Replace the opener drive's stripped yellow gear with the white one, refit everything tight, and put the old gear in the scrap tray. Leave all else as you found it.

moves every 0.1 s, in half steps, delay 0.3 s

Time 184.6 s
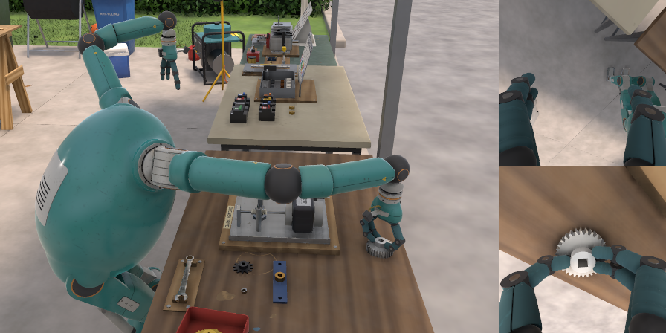C526 R584701541496600505441494580025t500477630i512519631m488520631e514642516 L416649747500600499546500411126t500575645i512426647m488426647e351606714

Rt500510496i500494497
Rt500510496i500493497m500492497
Ri500492497m500491497
Ri500492496
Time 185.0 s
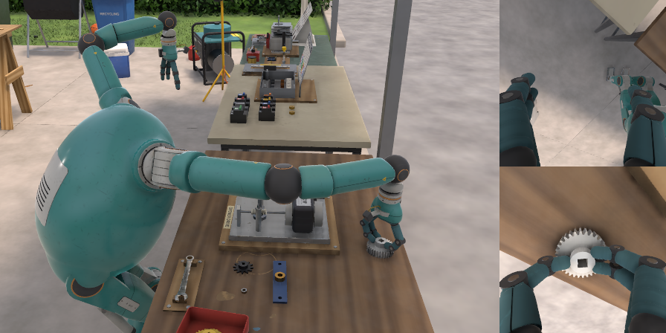C526 R584701541496600505441494580024t500477629i512518631m488519630e514642516 L416649747500600499546500411126t500575645i512426647m488426647e351606714

Rm500491496
Rt500510495
R499498502t500511495i500491496m500490496
R499492502
R500484500
R501472498i500491495m500490495
R500458500t500512494
R500438500t500513493i500489494m500488494e502470510
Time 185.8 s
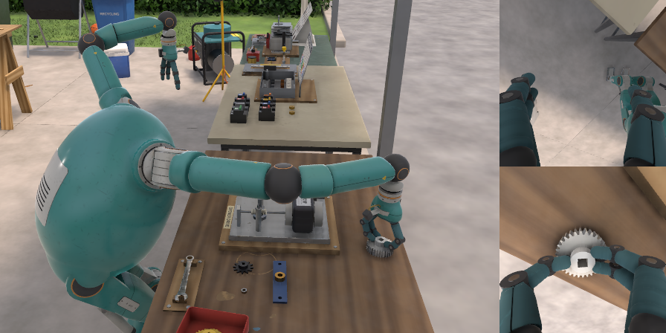C526 R584700541496600505441494580024t500478629i512518631m488519631e514641516 L416649747500600499546500411126t500575645i512426647m488426647e351606714

R502420501e504466515
R500412500
R500412500t500513494
R500416500
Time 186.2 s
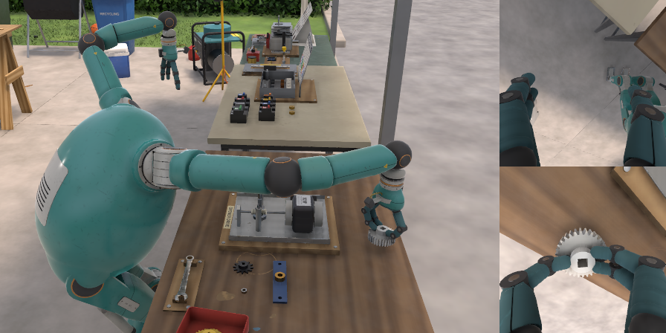C526 R584689541496600505441494580024t500478629i512518631m488519631e514638517 L416649747500600499546500411126t500575645i512426647m488426647e351606714

R500422500
R499442502
R499464502
R500484500
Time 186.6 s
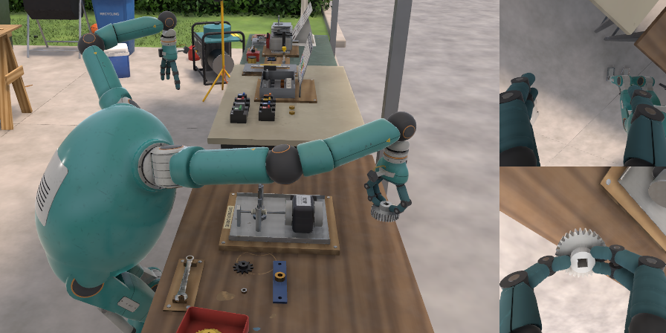C526 R584670541496600505441494580023t500478630i512518631m488519631e515632521 L416649747500600499546500411126t500575645i512426647m488426647e351606714

hold
hold
hold
hold
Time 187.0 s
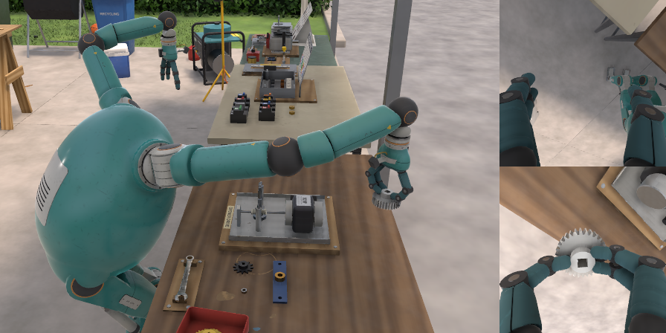C526 R583663541496600505441494580023t500478630i512518631m488519631e516628525 L416649747500600499546500411126t500575645i512426647m488426647e351606714

B497502498
B490507491
B479514482
B469522473
B461529467
B455533462
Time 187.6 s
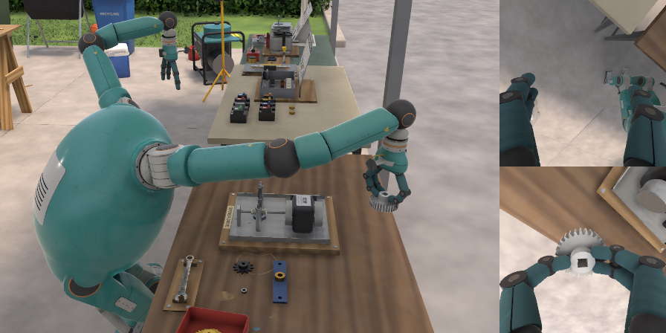C526 R580664538496600505442494581023t500478630i512518631m488519631e513628524 L417649747499600499544500410126t500575645i512426647m488426647e350606715

B453534460
R500498500 B455533460
B458531463
B464526469
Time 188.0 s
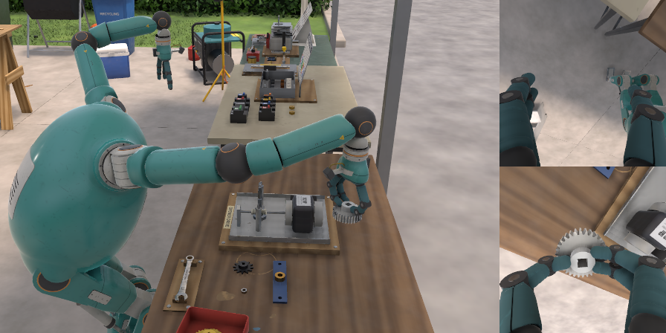C526 R551663523497600505451494587023t500478630i512518631m488519631e486628516 L410649748499600499535500406126t500575645i512426647m488426647e342606722

B472520476
B483512485
R505504498 B493505494
hold
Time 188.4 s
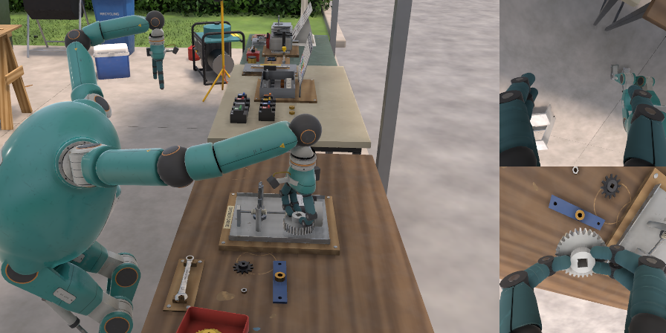C526 R520663511498600506460494592023t500478630i512518631m488519631e454628511 L404649749500600499524499403126t500575645i512426647m488426647e334606731

hold
hold
hold
hold
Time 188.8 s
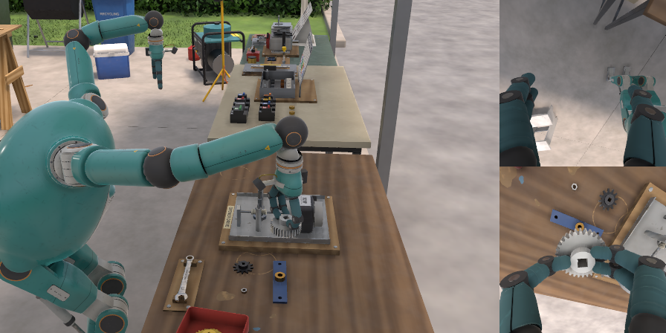C526 R516663509498600506462494592023t500478630i512518631m488519631e446628510 L404649749499600499523500403126t500575645i512426647m488426647e332606733

hold
hold
R498500510500496500500
R494500522500490500500
R492500540500480500500
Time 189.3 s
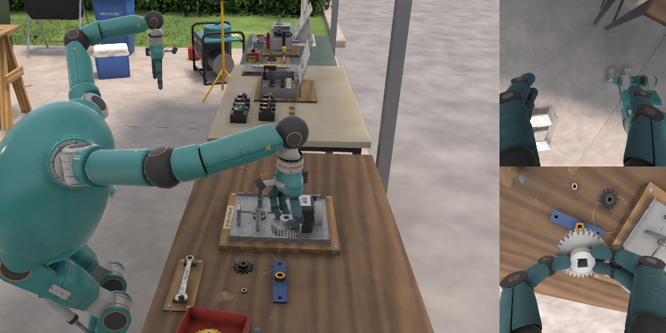C526 R516663509498600506462494592023t500478630i512518631m488519631e446628510 L404649749499600499523500403126t500575645i512426647m488426647e332606733

R488498558500472500500
R485498575500464500500
R482500585502460501500
R483500589502458501500
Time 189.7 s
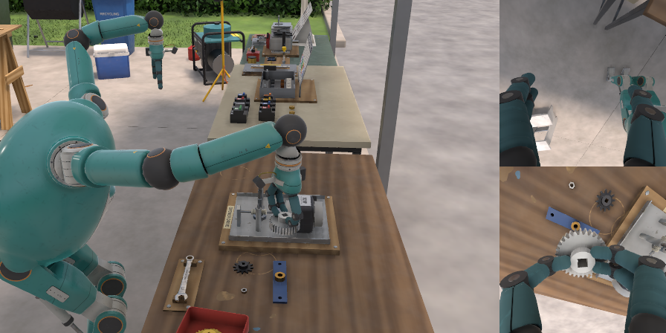C526 R515663514497600505455494589023t500478630i512518631m488519631e445629509 L403649749499600499523500403126t500575645i512426647m488426647e332606733

R483500589500458500500e509496513
R482500591500458500500e513492519
R481498588502458501500
R481498588502458501500
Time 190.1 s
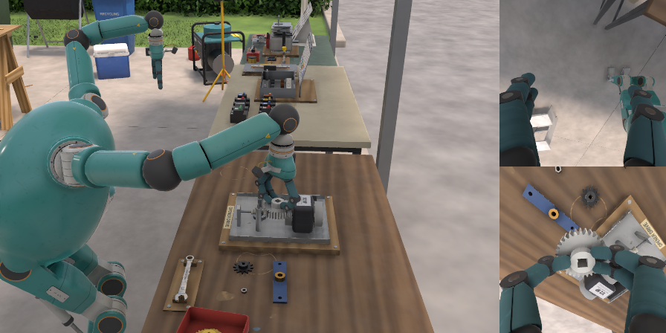C526 R511663532496600504431494572023t500478630i512518631m488519631e446629509 L403649749499600499523500403126t500575645i512426647m488426647e332606733

R483500587502458501500
R483500587500458500500
R482500586500460500500e520490538
R482502580502464501500e514482535
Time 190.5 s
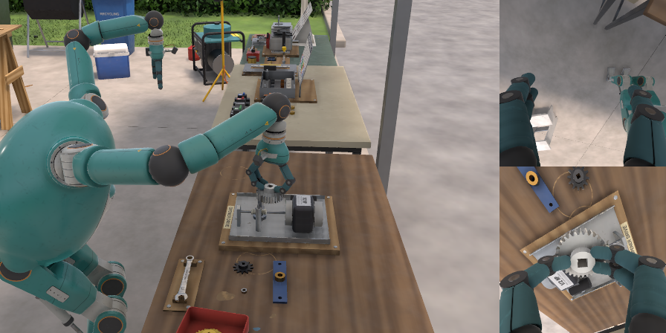C526 R507663551495600503412494547023t500478630i512518631m488519631e449629514 L403649749499600499523500403126t500575645i512426647m488426647e332606733

R486504567502468501500
R490508544500478500500
R494510526500488500500
hold
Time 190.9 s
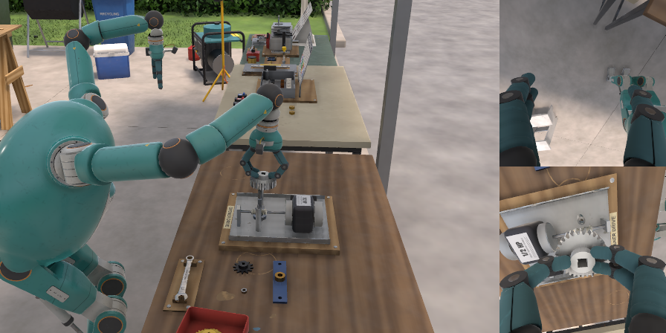C526 R503663570494600501402494518023t500478630i512518631m488519631e453627522 L403649749500600499523500403126t500575645i512426647m488426647e332606733

R499502502502498501500
R500498500
hold
hold
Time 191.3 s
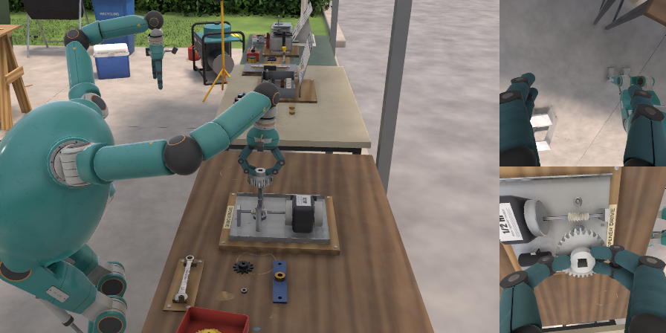C526 R502665576494600500400494507023t500478630i512518631m488519631e455628525 L404649749499600499523500403126t500575645i512426647m488426647e332606733

R500500500
R500502500498500499500
R500506500498498499500
R500508500
R501510498
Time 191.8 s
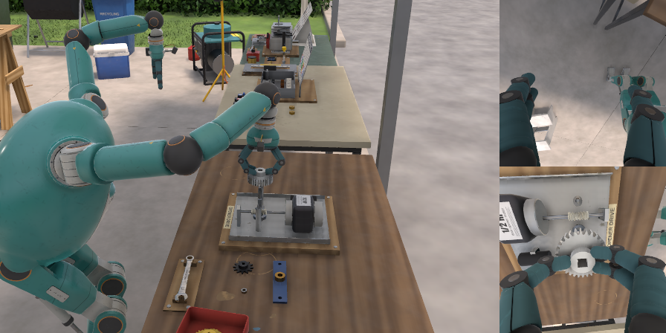C526 R502665577494600501400494507023t500478630i512518631m488519631e455628525 L403649749500600499523500403126t500575645i512426647m488426647e332606733

R501512498
R500512500
R500510500
R500510500
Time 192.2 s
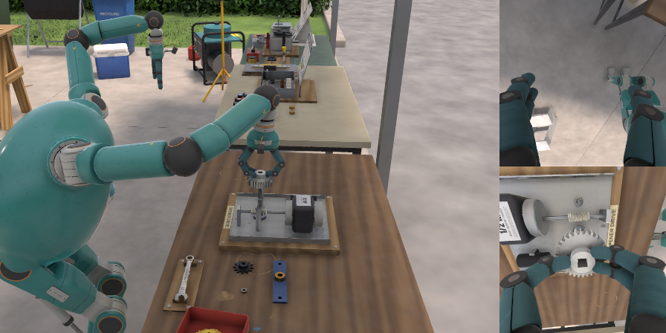C526 R502667576494600500400494506023t500478630i512518631m488519631e455628525 L403649749500600499523500403126t500575645i512426647m488426647e332606733

R500512500t500512495
R500512500
R500510500
R500510500
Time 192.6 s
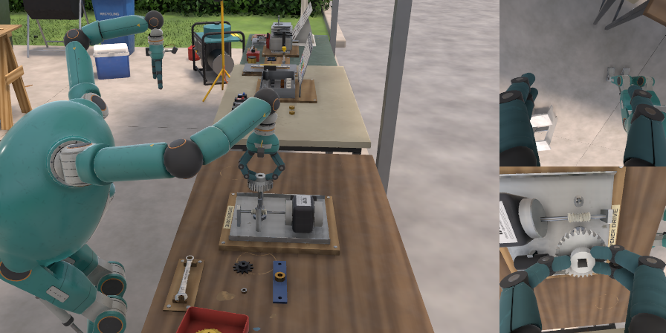C526 R502670576494600500400494506023t500478630i512518631m488519631e455629524 L403649749500600499523500403126t500575645i512426647m488426647e332606733

R500510500
R500512500
R500512500
R500510500
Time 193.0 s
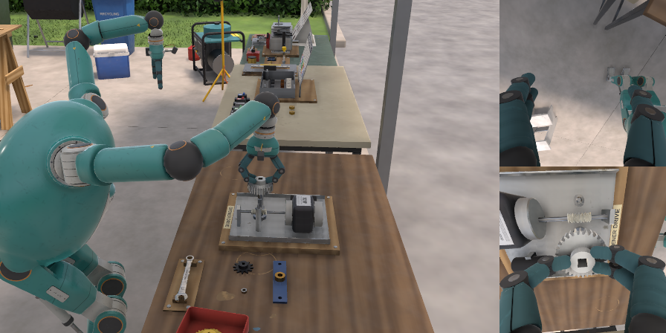C526 R502672576494600500400494506023t500478630i512518631m488519631e455631524 L403649749500600499523500403126t500575645i512426647m488426647e332606733

R500510500
R500510500
R500510500
R500512500
